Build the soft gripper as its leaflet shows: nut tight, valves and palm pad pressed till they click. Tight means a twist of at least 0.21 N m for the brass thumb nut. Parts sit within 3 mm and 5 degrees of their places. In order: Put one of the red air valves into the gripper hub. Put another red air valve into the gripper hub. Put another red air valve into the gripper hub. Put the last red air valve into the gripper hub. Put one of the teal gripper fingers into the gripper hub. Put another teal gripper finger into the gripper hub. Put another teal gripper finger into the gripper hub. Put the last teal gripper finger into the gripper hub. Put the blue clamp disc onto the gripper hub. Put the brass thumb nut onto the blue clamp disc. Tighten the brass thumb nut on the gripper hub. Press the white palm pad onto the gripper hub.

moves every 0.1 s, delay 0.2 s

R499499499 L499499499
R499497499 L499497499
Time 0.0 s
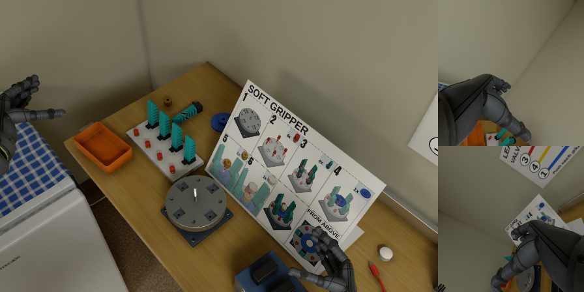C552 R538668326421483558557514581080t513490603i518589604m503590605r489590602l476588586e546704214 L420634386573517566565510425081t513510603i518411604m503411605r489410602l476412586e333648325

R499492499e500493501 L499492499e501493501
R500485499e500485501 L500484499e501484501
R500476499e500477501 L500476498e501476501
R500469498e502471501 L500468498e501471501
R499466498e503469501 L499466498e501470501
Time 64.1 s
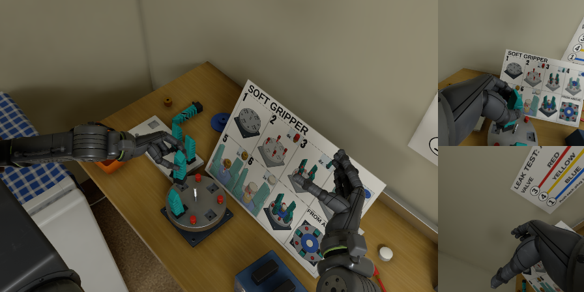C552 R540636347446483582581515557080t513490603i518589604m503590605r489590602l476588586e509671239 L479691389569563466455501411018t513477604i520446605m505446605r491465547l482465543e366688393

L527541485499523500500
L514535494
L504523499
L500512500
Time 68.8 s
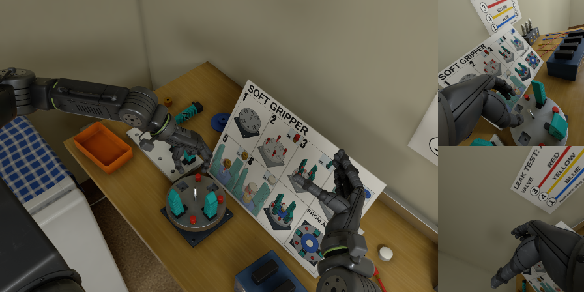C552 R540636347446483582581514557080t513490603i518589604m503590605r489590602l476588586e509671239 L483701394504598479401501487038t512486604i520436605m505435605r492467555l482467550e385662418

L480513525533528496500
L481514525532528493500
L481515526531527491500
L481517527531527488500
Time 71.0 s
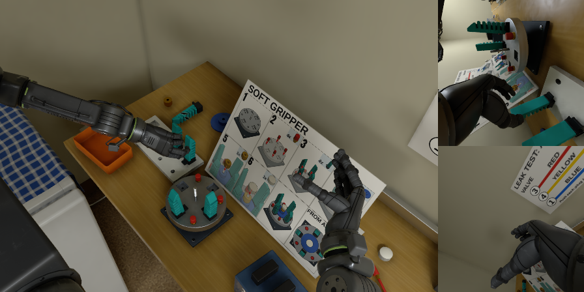C552 R540635347446483582581514557080t513490603i518589604m503590605r489590602l476588586e509671239 L473719425558561554432500573038t513486604i520436605m505436605r492467555l482467550e366656419

L506507505500502500500
L512514512499504500500
L517518516
L517517517500502500500
L512511512
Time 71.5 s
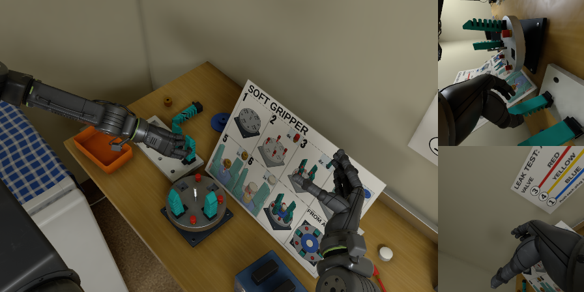C552 R540635347446483582581514557080t513490603i518589604m503590605r489590602l476588586e509671239 L475721427559561552434500575038t513486604i520436605m505436605r492467555l482467550e369656420

hold
hold
hold
hold
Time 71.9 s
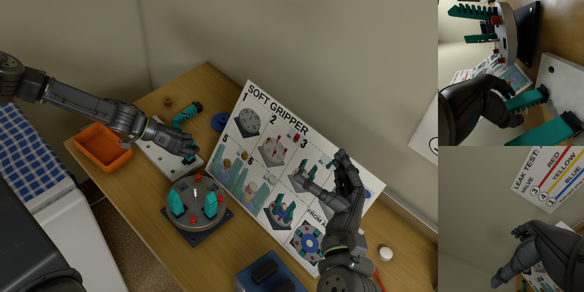C552 R541636347446483582581515557080t513490603i518589604m503590605r489590602l476588586e509671239 L479725431560561552434500576038t513486604i520436605m505436605r492467555l482467550e377655421

hold
L500501500t500497500i500503500m500502500
L500501500t500491500i500508500m500508500
Lt500488500i500512500m500511500
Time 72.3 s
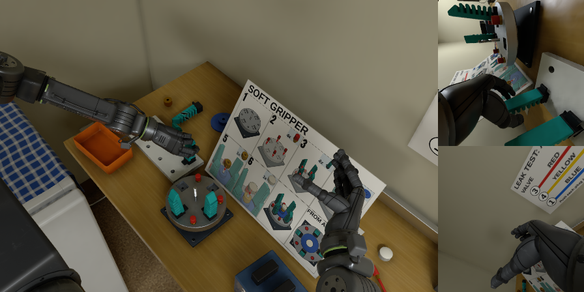C552 R540635347446483582581514557080t513490603i518589604m503590605r489590602l476588586e509671239 L479725431560561552434500575038t513486604i520436605m505436605r492467555l482467550e377655421

Lt500489500i500510500m500511500
L499500499t500495499i499503499m500502499
Lt501487496i499505498m500503498r500499498l500500498
Lt502479492i498508497m500507496r500500497l501500498
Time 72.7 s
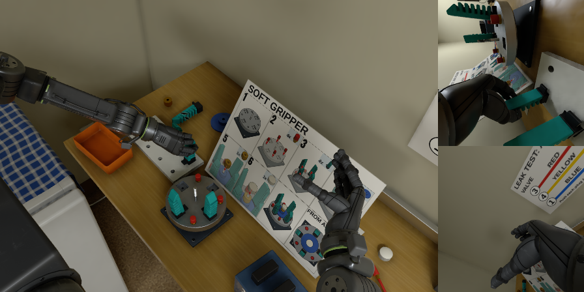C552 R540635347446483582581514557080t513490603i518589604m503590605r489590602l476588586e509671239 L479726431560561552434500575021t512478605i521445606m505445606r492467555l482467550e378655421

L500498500t503479493i499510497
L499490499t503479492i498512496m499511496r500500498l501500498
L501481498t502480493r500500498
L508470494r500500498l500500498
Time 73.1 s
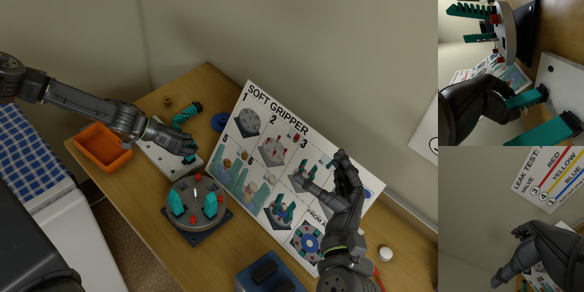C552 R540636347446483582581515557080t513490603i518589604m503590605r489590602l476588586e509671239 L479726431560561552434500575019t513475604i520445605m506444605r492466553l482467548e378655421

L517462488r500500498l500500498
L527459478
L534458468r500500498l500499498
L535461457
